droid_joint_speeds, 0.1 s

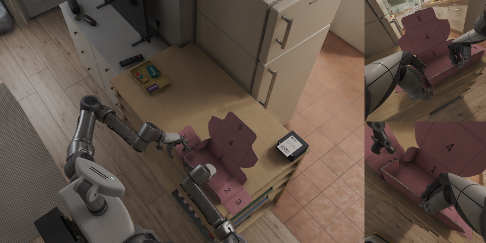R joints 53 36 -65 121 39 -88 83, 553 -18 875, -21 11 -97, 97 12 -19, 0, tips 17 41 133, 25 54 134, 6 53 132, -11 51 130. L joints 46 65 -61 140 36 -65 87, 525 137 946, -5 -32 -95, -99 14 1, 65, tips 13 -15 134, 26 -107 136, 7 -85 135, -11 -44 71. Torso joints 712. Base. Camera 28 -564 2549, 33 44 -84, 78 -63 -2

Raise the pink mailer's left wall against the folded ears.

[-0.18, 0.09, 0.12, 0.06, -0.07, 0.30, -0.01, 1.00, 0.000, 0.000, 0.000, 0.000, 0.000, 0.000, 0.000, 0.000, 0.000, 0.000, 0.000, 0.000, 0.20, -0.27, -0.13, -0.11, -0.06, -0.25, -0.11, 0.42, 0.002, -0.009, 0.000, 0.000, 0.000, 0.000, 0.000, 0.016, 0.000, 0.000, 0.000, 0.000, 0.000, 0.000, 0.000, 0.00]
